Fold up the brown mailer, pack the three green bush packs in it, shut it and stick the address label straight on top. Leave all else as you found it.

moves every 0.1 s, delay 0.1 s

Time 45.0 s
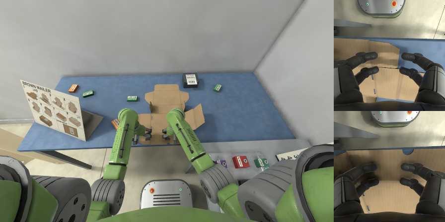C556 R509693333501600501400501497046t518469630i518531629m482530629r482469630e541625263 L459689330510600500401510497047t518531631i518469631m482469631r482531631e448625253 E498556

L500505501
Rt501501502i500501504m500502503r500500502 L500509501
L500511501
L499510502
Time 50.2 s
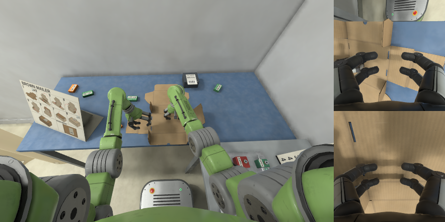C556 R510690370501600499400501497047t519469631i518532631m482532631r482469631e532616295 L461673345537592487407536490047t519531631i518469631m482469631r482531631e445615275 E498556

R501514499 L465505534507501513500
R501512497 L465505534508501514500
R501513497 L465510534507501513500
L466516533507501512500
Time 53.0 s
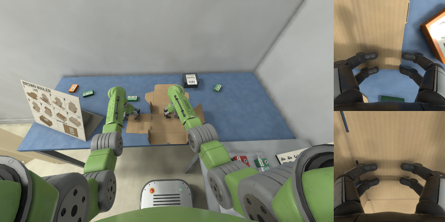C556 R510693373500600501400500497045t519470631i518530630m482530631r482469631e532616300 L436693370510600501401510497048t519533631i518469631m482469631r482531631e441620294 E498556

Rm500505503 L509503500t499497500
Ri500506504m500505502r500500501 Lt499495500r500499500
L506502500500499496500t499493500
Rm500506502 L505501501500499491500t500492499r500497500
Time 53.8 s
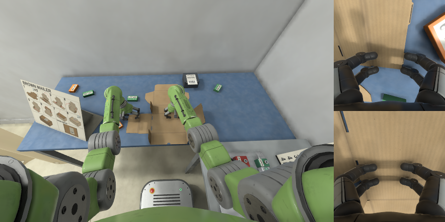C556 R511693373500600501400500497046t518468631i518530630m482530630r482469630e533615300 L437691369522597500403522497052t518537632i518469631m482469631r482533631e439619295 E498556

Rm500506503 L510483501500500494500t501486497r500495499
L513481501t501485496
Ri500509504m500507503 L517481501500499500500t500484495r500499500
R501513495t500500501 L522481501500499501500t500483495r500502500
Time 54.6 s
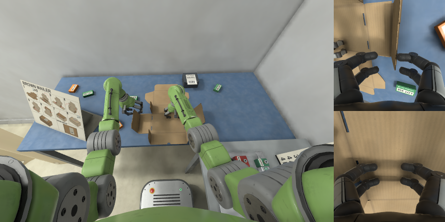C556 R511693373500600501400500497046t519469630i518531630m482532630r482470630e532616301 L447675370529596501404529498036t519520625i518469631m482469631r482531630e441614294 E498556

L506491500500500499500t500503504
Rm500505503 L495491500500500504500t499505504
Ri500509505r500498502 L484500500500499508500t499507503
L472516499500500509500t500507502
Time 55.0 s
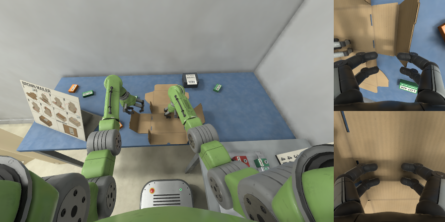C556 R511693373500600501400500497046t519470630i518531630m482532630r482470630e532616300 L448671370527596501404527497039t518523630i518469631m482469631r482532631e442612293 E498556

Rt499498502m500504503r500497502 L467531499499500509500t500506500
L470539500500500508500
L480537500500500506500t500503500
Rr500497502 L491529500
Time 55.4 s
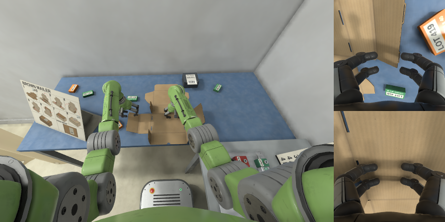C556 R511693373500600501400500497046t518469631i518531630m482532631r482470631e532616300 L435686369516599500401516497046t518530631i518469631m482469631r482531630e439617294 E498556

Rr500497502 L498518501501500502500
Rm500504503
Rt500498502r500496502
hold
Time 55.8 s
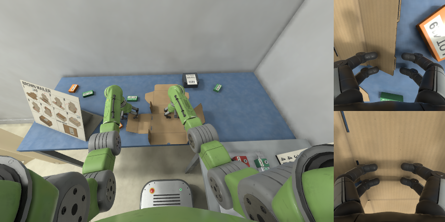C556 R511693373500600501400500497046t518469631i518531630m482532631r482470631e532616300 L434690369514599500401514497047t518531631i518469631m482469631r482531630e439618294 E498556

Rt501498502
L505500500
Ri500510505 L514498501
L517498501
L514499501500500498500
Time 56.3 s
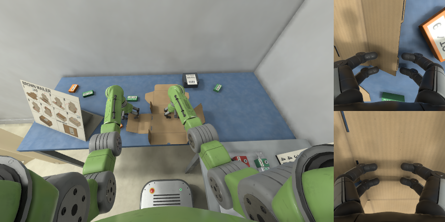C556 R511693373500600501400500496046t519469631i518531630m482531631r482469631e532616300 L437690369514599501401514497047t518531631i518469631m482469631r482531630e440619294 E498556

L510495500500500496500
Rr500496502 L509484501500500493500
Ri500511505 L512472501500500489500e496494500
L516462501500500486500
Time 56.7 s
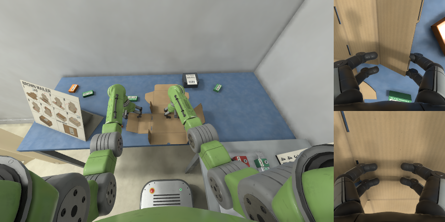C556 R511693373500600501400500496046t519469631i518531630m482531631r482469631e532616300 L442686370519598501402519497047t518531631i518469631m482469631r482531630e441618293 E498556

L519461501500500485500
Rt499499502 L520468501500500487500
Rt499499501 L520475501499500489500
Rr500495501 L519477501499500489500r500499500
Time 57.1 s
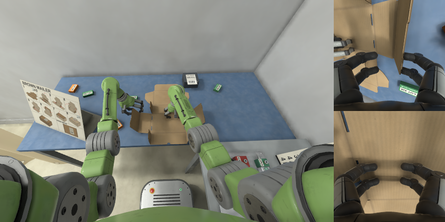C556 R511693373500600501400500496046t519469631i518531630m482531631r482469631e532616300 L449672370537593502407537497047t518532631i518469631m482469631r482532631e440614293 E498556

Rm500504502 L525476502500500488500t500499499
L535475502500500486500
L545477502500500484500
Ri500512505 L549482501500500484500
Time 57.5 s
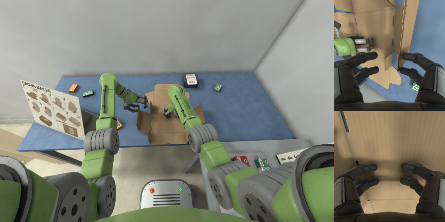C556 R511693373500600501400500497046t518469631i518531630m482531631r482468630e532616300 L460661370552585502415552497047t518532631i518469631m482469631r482531631e441610293 E498556

Rt500499502r500497502 L549490501500500486500t501499500
Rt501499502r500498502 L547497502500501489500
L536501502500501492500
Rm500503502 L518501501t499500500
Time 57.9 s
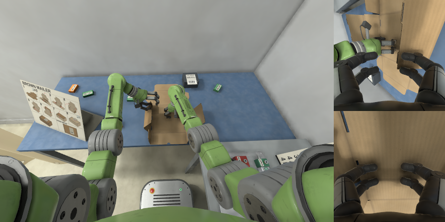C556 R511693373500600501400500497046t518469631i518531630m482532631r482468630e532615300 L481656371567574502426567498046t519531630i518469631m482469631r482531630e445610293 E498556

L499492499500499503500
L485476498500500512500
Rr500498501 L481474492499500518500
L483488482497501520500
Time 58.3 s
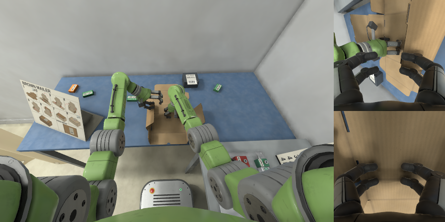C556 R511693373500600501400500496046t519470631i518531630m482532631r482468631e532615300 L482652370564577502423564498046t518531630i518469631m482469631r482531630e446609293 E498556

Rr500499501 L488507472495501520500
L491520465495502519500
Rm500502502r500499502 L492527461494502520500
L492530460494502520500
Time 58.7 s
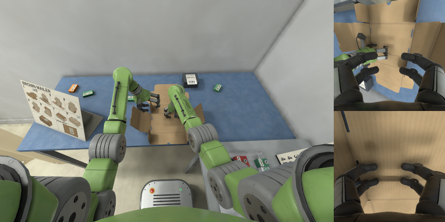C556 R510693373500600501400500496046t519470631i518531630m482532631r482468631e532615300 L476652360541591498409541496046t518531630i518469631m482469631r482531630e449607286 E498556

Rt499498502r500500502 L493531461494502520500
L493534461494502520500
L494539468495501516500
Rt500498501i500512504 L496548479496500510500
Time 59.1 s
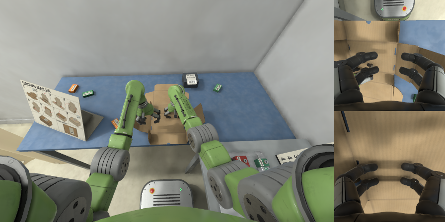C556 R511693373500600501400500497046t518470631i518531631m482532631r482468631e532615300 L473665344514598490401514496046t518531630i518469631m482469631r482531630e452611275 E498556

Rr500500501 L498542489497500506500
Rm500501501 L499522497
Rt500497501
Le499506498
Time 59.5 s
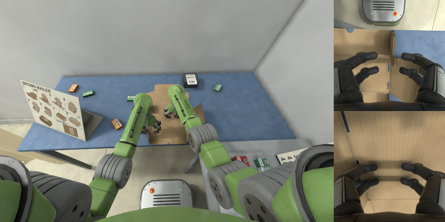C556 R511693373500600501400500497046t518470631i518532630m482532631r482468631e532615300 L471680337504599486400503496046t518531630i518469631m482469631r482531630e453617271 E498556

hold
Rm500500502
hold
Lt501494500i500505500m500505500r500495500
hold
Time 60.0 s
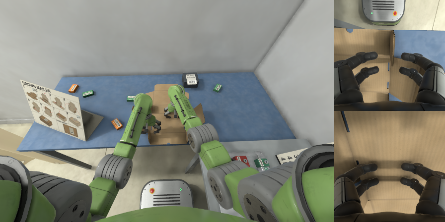C556 R511693373500600501400500497046t518469631i518532630m482532631r482468631e532615300 L471680337504599486400503496046t518531630i518469631m482469631r482531630e453618271 E498556

Rt501498502r500501502 L499500500i500505500m500505500r500495500
Ri500511505r500501502 Lt500497500i500505500m500505500r500495500
Rr500501501 Li500505500m500505500r500495500
Rt500499501 Li500505500m500505500r500495500
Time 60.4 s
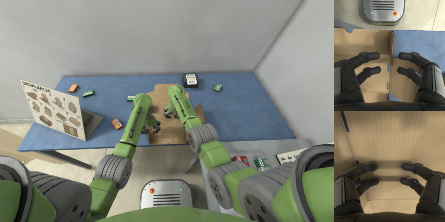C556 R511693373500600501400500497047t519469631i518532631m482532631r482468631e532616300 L471680337504599486400503496034t519524630i518475630m482475631r482525630e453618271 E498556

Rm500499501r500502501 Lt500498500i500505500m500505500r500495500
Lt500497500i500505500m500505500r500495500
Lt500497500i500505500m500505500r500495500
Lt500496500i500505500m500505500r500495500
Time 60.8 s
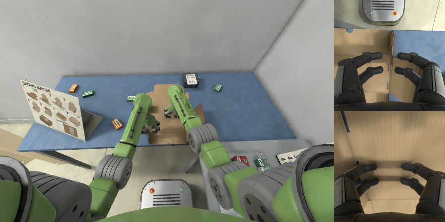C556 R510693373500600501400500497047t519469631i518532631m482532631r482468631e532616300 L471680337504599486400503496025t519522630i518481630m482481631r482519630e453618271 E498556

Ri500510505 Lt500496500i500505500m500505500r500495500
Lt500496500i500505500m500505500r500495500
Rt499499502 Lt500496500i500505500m500505500r500495500
Lt500496500i500505500m500505500r500495500
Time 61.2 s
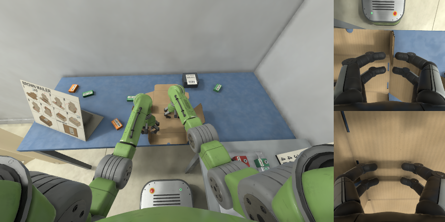C556 R511693373500600501400500497047t519469631i518532631m482532631r482468631e532616300 L471680337504599486400503496016t519518630i518486630m482486631r482514630e453618271 E498556

Rm500498501 Lt500496500i500505500m500505500r500495500
Rt500500501r500502500 Lt500496500i500505500m500505500r500495500
Ri500509504 Lt500496500i500505500m500505500r500495500
Rm500498500 Lt500495500i500505500m500504500r500496500
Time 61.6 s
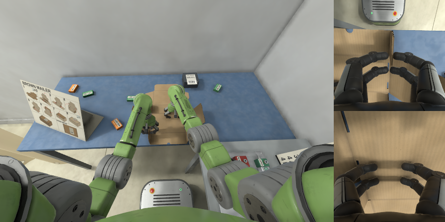C556 R511693373500600501400500497047t518469631i518532631m482532631r482469631e532615300 L471680337504599486400503496006t519513631i518491631m482492631r482508631e453618271 E498556

Lt500495500
Lt500498498i500504497m500505497r500496497
Ri500509505 Lt500493494i500513490m500514490r500487490
Lt500488490i500521483m500521483r500479483
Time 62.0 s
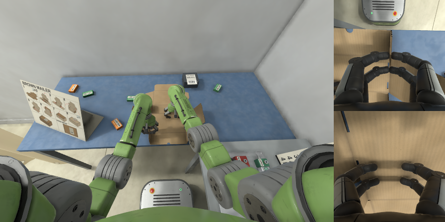C556 R511693373500600501400500497047t518469631i518532630m482531630r482470630e532615300 L471680337504599486400503496000t519509631i518494631m482494631r482506631e453618271 E498556

Rr500500501 Lt500485489i500522482m500523481r500477482
Ri500508505 Li500523483r500477483
hold
L500500500i500523482
Rm500499501 L500500500500500500500
Rr500499501
hold
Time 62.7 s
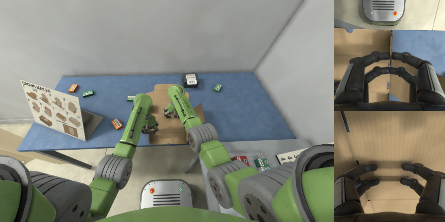C556 R510693373500600501400500497047t519469631i518532630m482531631r482469630e532615300 L471680337504599486400504496000t519509630i518495630m482495630r482505629e453618271 E498556

hold
Ri500508505
hold
Rt501501502i500507505r500499501
hold
hold
Rm500500501r500498501
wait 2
Rt500500501 L500500501
L500500502500500501500
Rt499500501 L501500503500500502500
Rm500501501 L501499503500500503500
L501499507
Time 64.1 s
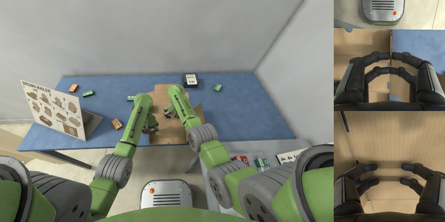C556 R510693373500600501400500497046t519469631i518531630m482530631r482469631e532615301 L472680338503599486400502497000t519509630i518495630m482495630r482505629e453618272 E498556

L500498514501500501500
L499499518
Rr500498501 L499500521502500500500
Rm500502501 L499502521
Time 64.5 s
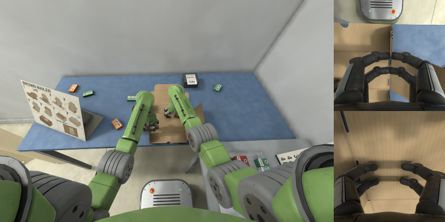C556 R510693374500600501400500497046t518470631i518531630m482530631r482469630e532615301 L472679342501599486400500497000t519509630i518495630m482495630r482505629e454617276 E498556

Rt500499502 L500505520502500500500
L500507519
L500509518502499500500
L500510516
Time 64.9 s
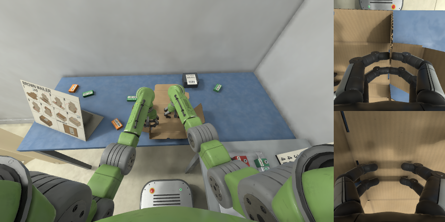C556 R510693374500600501400500497046t518470631i518531630m482530631r482469630e532615301 L471680349501599488400500497000t519509629i518495631m482495630r482505629e455617282 E498556

L500511514502499500500t499486491i501524480
L500512512503500500500
Rm500503501 L500512510
Ri500507505 L500512509
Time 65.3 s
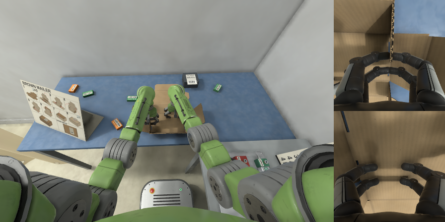C556 R510693373500600501400500497046t518470631i518531630m482530631r482469630e532615301 L471684355501599489400501497000t518509629i518495631m482495630r482505629e456617286 E498556

Rt501498501 L500512508502499500500
L500511506
Rm500503501 L500510505503500501500
L500508504
